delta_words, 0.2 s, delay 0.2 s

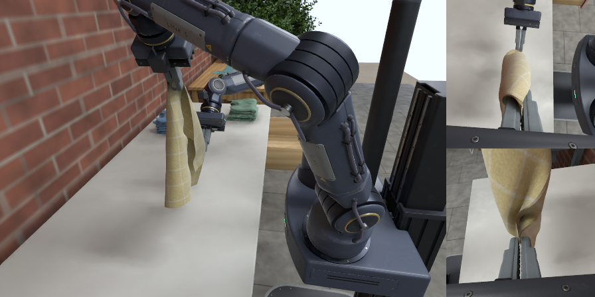R -77 423 833, -18 64 -75, -97 0 23, 2. L -109 165 645, 11 85 52, 98 0 -20, 2. Base. Camera 1457, -1 46 89, 100 3 0

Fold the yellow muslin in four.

R down 8 near 4 tipnear 1 ccw 2 tipleft 1 open 1 L right 1 up 7 away 4 open 1 B500500500
